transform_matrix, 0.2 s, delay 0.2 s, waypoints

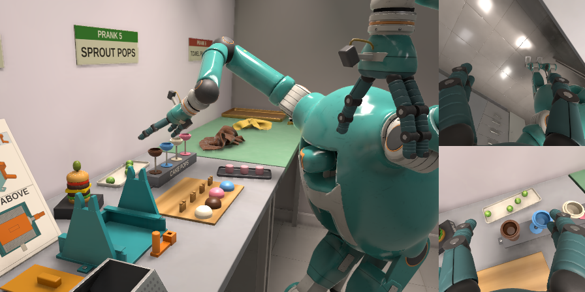R 540 -314 1020, 49 -59 -64, -81 -59 -7, 125, tips 0 -71 146, 12 71 147, -12 70 147. L 345 398 1166, 0 0 -100, 0 -100 0, 126, tips 0 75 145, 12 -74 147, -12 -74 147. Base. Camera 758 812 1283, -35 -90 -26, -94 35 3
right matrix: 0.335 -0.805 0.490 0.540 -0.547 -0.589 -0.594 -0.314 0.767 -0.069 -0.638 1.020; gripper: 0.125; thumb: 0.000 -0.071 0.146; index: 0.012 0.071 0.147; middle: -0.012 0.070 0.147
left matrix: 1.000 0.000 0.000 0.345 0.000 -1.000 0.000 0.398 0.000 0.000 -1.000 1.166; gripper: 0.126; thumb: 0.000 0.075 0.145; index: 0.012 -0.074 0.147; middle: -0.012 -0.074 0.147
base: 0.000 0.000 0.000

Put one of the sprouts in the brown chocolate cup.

right matrix: 0.371 -0.819 0.438 0.553 -0.626 -0.569 -0.534 -0.334 0.686 -0.076 -0.723 1.016; gripper: 0.092; thumb: 0.000 -0.057 0.146; index: 0.012 0.052 0.147; middle: -0.012 0.050 0.147
